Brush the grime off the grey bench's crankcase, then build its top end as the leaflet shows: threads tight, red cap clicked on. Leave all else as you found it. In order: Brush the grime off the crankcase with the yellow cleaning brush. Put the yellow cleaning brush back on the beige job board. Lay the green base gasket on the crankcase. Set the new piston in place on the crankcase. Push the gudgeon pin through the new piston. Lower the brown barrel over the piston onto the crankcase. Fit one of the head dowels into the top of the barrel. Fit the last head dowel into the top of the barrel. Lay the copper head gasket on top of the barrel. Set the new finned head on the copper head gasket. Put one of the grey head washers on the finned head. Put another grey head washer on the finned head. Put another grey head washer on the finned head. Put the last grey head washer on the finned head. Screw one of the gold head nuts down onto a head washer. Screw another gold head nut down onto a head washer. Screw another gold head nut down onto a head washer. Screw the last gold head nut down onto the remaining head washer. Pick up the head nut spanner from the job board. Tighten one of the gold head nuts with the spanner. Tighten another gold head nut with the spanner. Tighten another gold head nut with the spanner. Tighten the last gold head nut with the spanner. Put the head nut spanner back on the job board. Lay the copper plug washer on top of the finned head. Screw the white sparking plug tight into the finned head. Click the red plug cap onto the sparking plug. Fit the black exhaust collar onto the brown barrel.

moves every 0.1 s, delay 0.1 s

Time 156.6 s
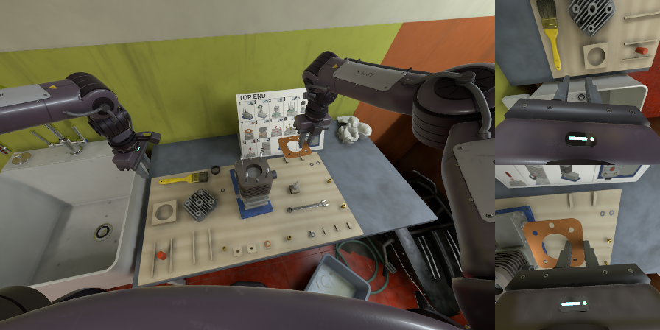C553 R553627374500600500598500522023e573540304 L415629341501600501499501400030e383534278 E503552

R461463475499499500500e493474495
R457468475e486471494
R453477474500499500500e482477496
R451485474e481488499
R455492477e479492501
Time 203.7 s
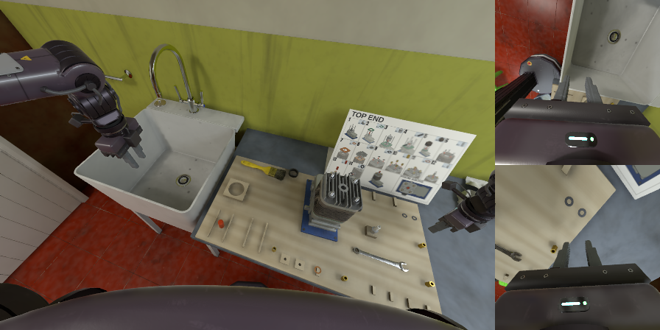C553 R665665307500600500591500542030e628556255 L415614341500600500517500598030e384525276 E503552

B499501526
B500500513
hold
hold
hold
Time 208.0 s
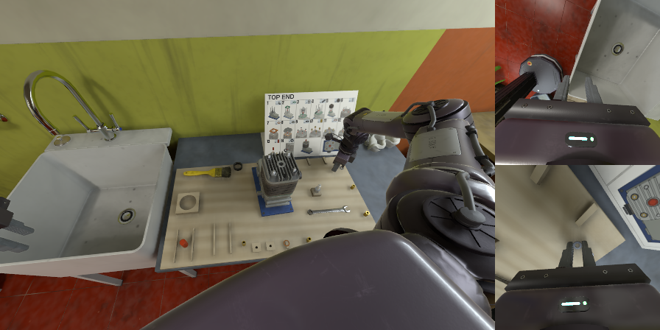C553 R602675381500600500556500583016e594560319 L370614282500600500464500593030e378525210 E472552

R486467495500496500500
R473462492500492500500
R463460490500489500500
R459460489500488500500
R458461489499487500500
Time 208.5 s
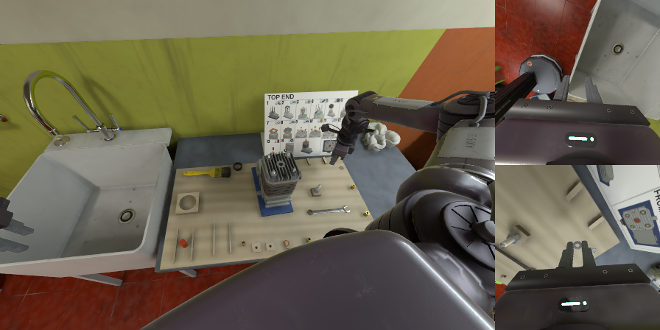C553 R589656378500600501544499590016e603552312 L370614282500600500464500593030e378525210 E472552

R458461489499487500500
R458460489499488500500
R459460489500488500500
R459461489500488500500
R461463490499488500500e490487510
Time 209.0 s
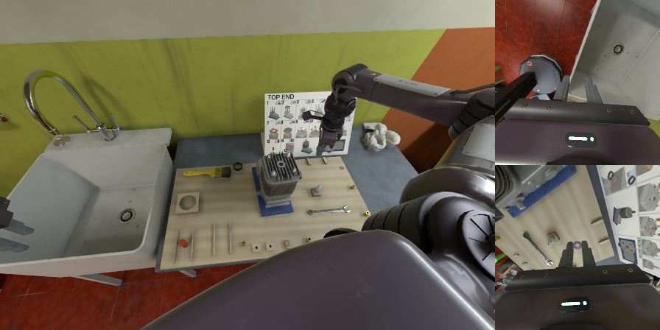C553 R566635372500600501521499598016e603549311 L370614282500600500464500593030e378525210 E472552

R463466491499489500500e486476512
R463465491500489500500e483469512
R462462490500489500500e481467511
R461462486499488500500e480466509
R460463483499486501500e479467507
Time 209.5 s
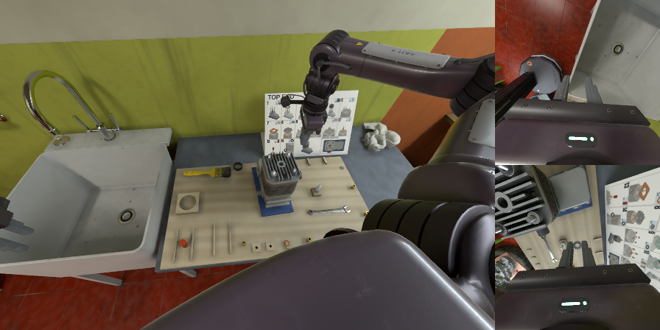C553 R547617368500600501502499600016e597537316 L370614282500600500464500593030e378525210 E472552

R469474476500486501500e488477501
R483491467500488500500e501491496
R495502469500491500500e506500495
R501505479500494501500e506503496
R502504490
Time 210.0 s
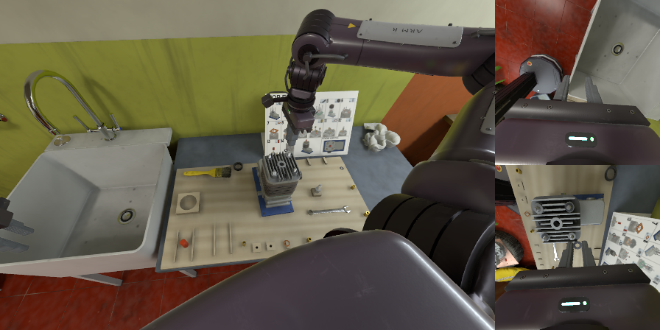C553 R533607355501600501478499598016e595528315 L370614282500600500464500593030e378525210 E472552

R501501496
hold
hold
R501499499
hold
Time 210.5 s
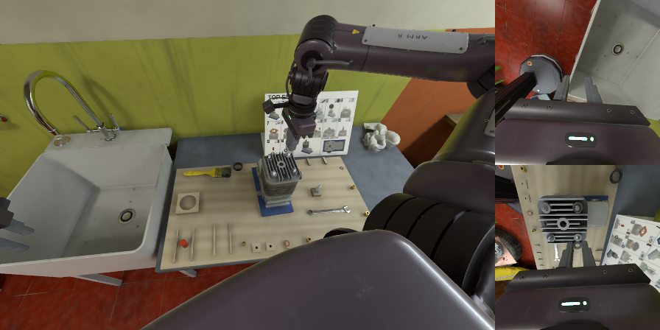C553 R534608352500600500476500597016e596529314 L370614282500600500464500593030e378525210 E472552

hold
R503500500
hold
hold
hold
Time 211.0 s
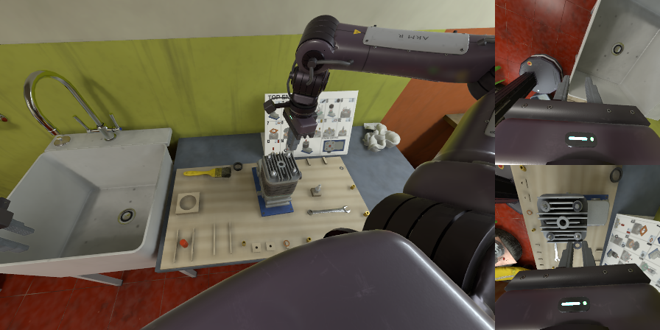C553 R534608352500600500476500597016e596530314 L370614282500600500464500593030e378525210 E472552

R500505498
R500511498500499499500
R500514499
R500513500500500500500
R501507499
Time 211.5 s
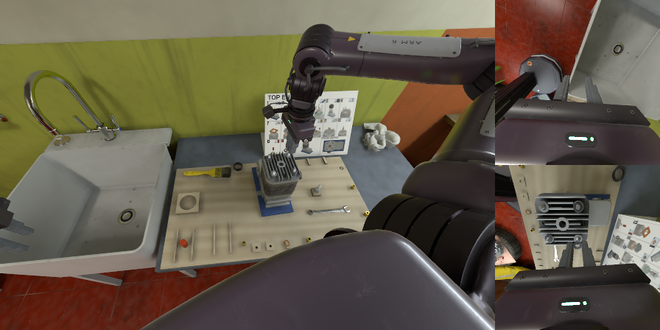C553 R534612352501600500476500597016e596530315 L370614282500600500464500593030e378525210 E472552

hold
hold
R500499499
hold
hold
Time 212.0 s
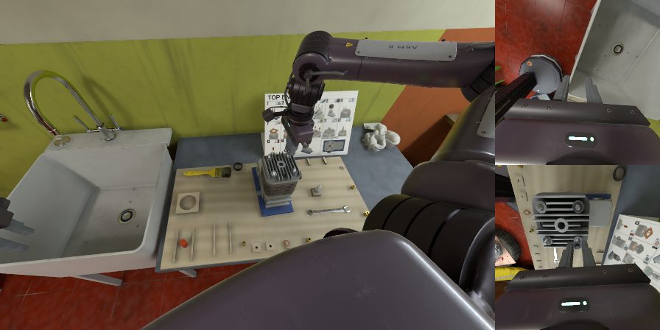C553 R534614352500600500476500597016e596531315 L370614282500600500464500593030e378525210 E472552

hold
R500499499
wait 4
R500500499
hold
hold
hold
R501499498500501501500
hold
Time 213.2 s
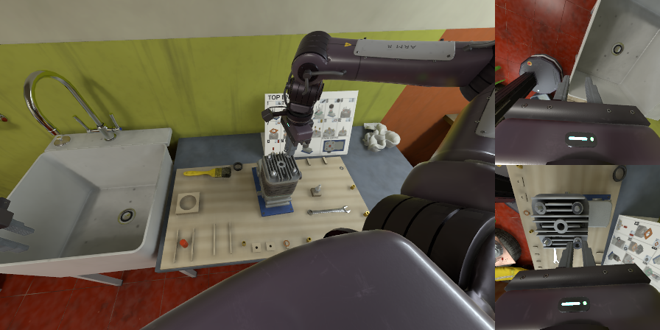C553 R534614352500600500476500597016e596531315 L370614282500600500464500593030e378525210 E472552

hold
R501499499
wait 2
R501500499
R501502500
R501503500
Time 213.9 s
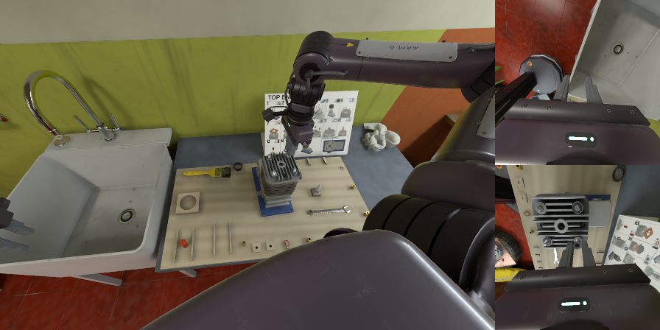C553 R534615352500600500477500597016e596532315 L370614282500600500464500593030e378525210 E472552

R501504499
R501504498
R501505498
R501504499
R500504499
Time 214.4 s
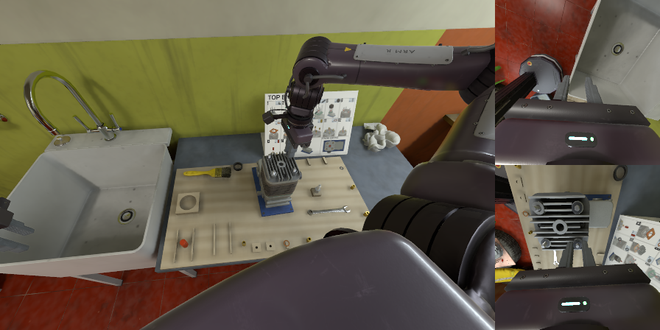C553 R534617352500600500477500597016e596532315 L370614282500600500464500593030e378525210 E472552

R500504499
R501504499
hold
R501501499
hold
hold
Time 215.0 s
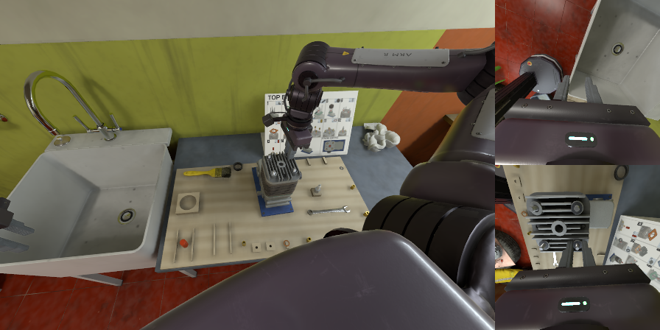C553 R534619353500600500477500597016e596533316 L370614282500600500464500593030e378525210 E472552

R500500499500500500511
hold
hold
hold
hold
R501500499
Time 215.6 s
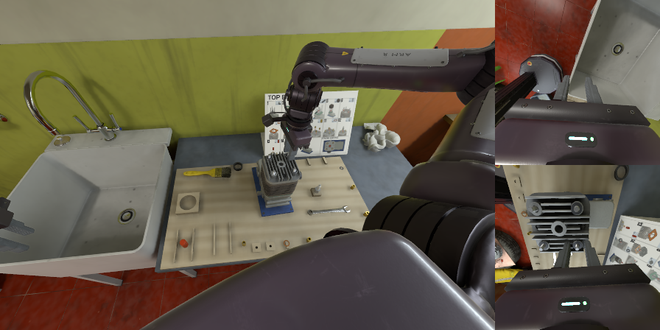C553 R534619352500600500477500597027e596533316 L370614282500600500464500593030e378525210 E472552

R501496499
R501490498e498493499
R500481503500501500500
R498472512500503500503
R503476522500507500500
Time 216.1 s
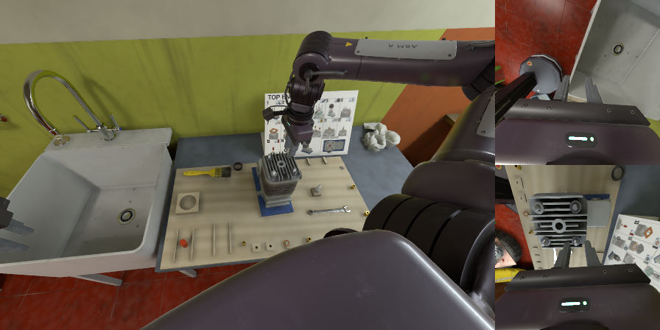C553 R534611355499600500479500598027e595529315 L370614282500600500464500593030e378525210 E472552

R514492533500511500500
R527512532500513500500
R539529521500513500500
R547537512501513500500
R549539509501513500500e518529492
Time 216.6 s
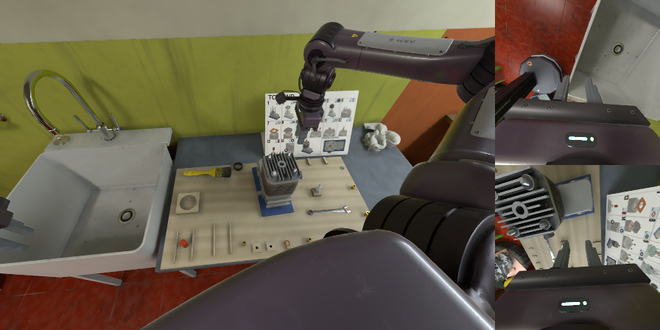C553 R550619369499600500502500600030e598535314 L370614281500600500464500593030e378525210 E472552

R548539508500513500500e514528493
R547538508500513499500e511526494
R546537509501512499500
R546538509501512500500
R546538509501512500500e500513501
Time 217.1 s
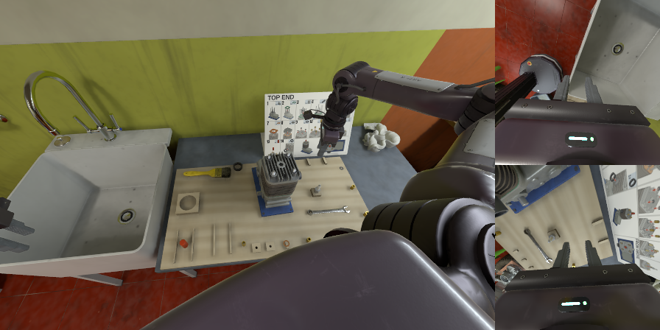C553 R576642374499600500526500596030e604548310 L370614282500600500464500593030e378525210 E472552

R547538509500513500500e496513505 Le500502503
R546537509500513500500e491513510
R545537509501512499500
R542535508501511499500
R537530507501510500500
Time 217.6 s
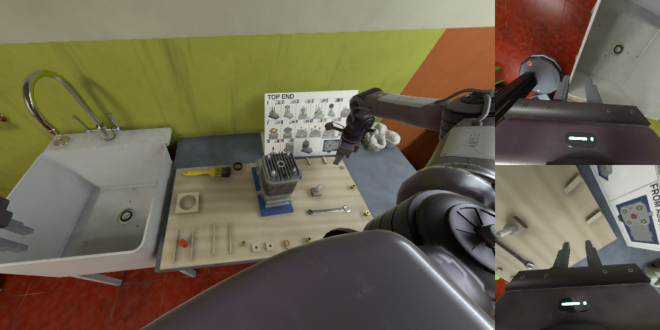C553 R601663380500600499548500588030e599555315 L370614282500600500464500593030e378525210 E472552

R529523505501508500500
R518515503501505500500
R509507501500503500500
R503501500
hold
